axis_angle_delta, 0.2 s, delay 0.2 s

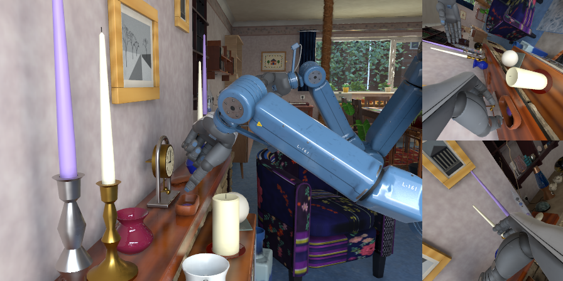R 762 -157 292, 69 67 -28, 67 -74 -11, 136, tips 21 -15 175, 30 148 177, 6 149 178, -18 150 173, -40 147 146. L 840 254 77, 57 2 -82, -6 100 -2, 18, tips 21 -39 177, 22 -94 178, 9 -63 104, -14 -57 94, -31 -56 84. Camera 660 1117 315, 15 -98 -15, -99 -15 0

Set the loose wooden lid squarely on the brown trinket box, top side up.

right position: 0.0 0.0 0.0
left position: -0.8 -0.2 1.0; rotation: -0.34 0.83 -0.44 0.2; gripper: 1.9; thumb: 0.0 0.1 0.0; index: 0.0 -0.1 0.0; middle: 0.0 0.1 0.1; ring: 0.0 0.0 0.0; little: 0.1 0.1 0.1
